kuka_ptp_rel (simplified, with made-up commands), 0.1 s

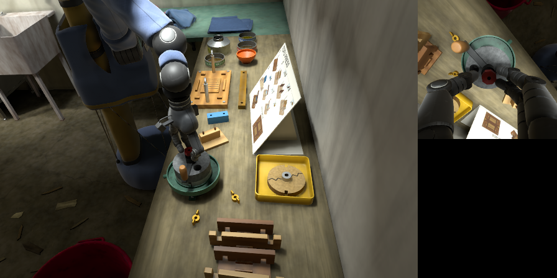R joints 5 147 -62 95 -33 52 -26, 265 -965 169, 0 0 -100, -40 92 0, 36, tips 0 -30 177, 15 28 178, -15 29 178. Torso joints 443. Base. Camera 257 -1622 796, 8 74 -67, 98 -19 -9

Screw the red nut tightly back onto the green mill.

PTP_REL {A1 -0.02, A2 0.06, A3 0.04, A4 0.12, A5 -0.02, A6 -0.21, A7 -10.06}
GRIP(35.9)
